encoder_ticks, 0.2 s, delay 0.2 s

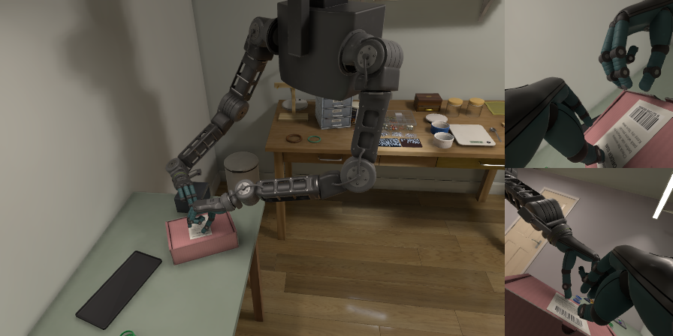R joints 16 19 -20 53 123 -71 -115, 510 -121 115, 22 76 -61, 19 58 79, 16, tips 15 31 124, 23 62 125, 6 62 125, -10 41 66. L joints 18 15 -56 80 -36 -23 55, 553 -33 110, 52 -14 -84, -68 53 -51, 25, tips 14 -14 126, 16 -64 125, 6 -44 74, -10 -40 66. Torso joints 603. Base. Camera 876 829 925, -46 -69 -55, -80 60 -7
2234,2261,1820,2649,3453,1243,736,16,15,31,124,23,62,125,6,62,125,-10,41,66,2253,2222,1415,2960,1639,1786,2672,25,14,-14,126,16,-64,125,6,-44,74,-10,-40,66,603,0,0,2048

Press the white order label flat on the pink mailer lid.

2234,2261,1820,2648,3453,1243,735,16,15,31,124,23,62,125,6,62,125,-10,41,65,2256,2219,1392,2979,1658,1776,2651,9,15,-30,124,15,-64,125,6,-43,73,-10,-40,66,603,0,0,2048
